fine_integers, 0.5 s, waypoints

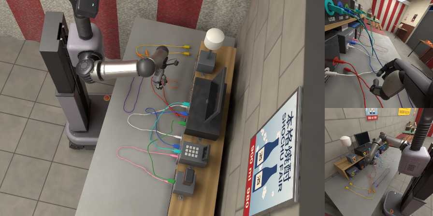R 448 -100 127, 38 -30 -88, -62 -79 0, 3, tips 14 27 90, 15 48 92, 5 37 63, -9 34 55. Base. Camera 318 -1009 1816, 7 42 -91, 100 -1 7
44830,-9963,12719,27356,-9461,7024,317,1422,2672,9027,1528,4814,9175,539,3684,6272,-859,3376,5516,0,0,0

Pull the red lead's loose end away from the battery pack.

44463,-12444,5839,26273,-11412,6731,3,1426,3317,9036,1528,4305,9179,537,3718,6282,-857,3376,5526,-1,-20,-1
